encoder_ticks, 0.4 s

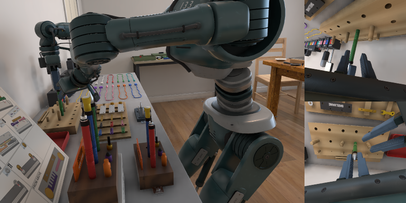R joints 89 35 -87 73 -91 92 -161, 561 -218 159, -1 -1 -100, -34 94 0, 12. L joints 87 3 -107 86 -148 38 -106, 527 -180 127, 57 -59 -57, 72 70 -1, 27. Torso joints 386. Base. Camera 320 699 354, -14 -94 -30, -99 16 -5
3062,2442,1053,2883,1010,3099,218,12,3036,2080,826,3027,367,2476,839,27,386,0,0,2048

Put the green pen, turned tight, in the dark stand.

3068,2441,1054,2882,1011,3106,208,0,3033,2071,825,3011,370,2470,836,27,386,0,0,2048
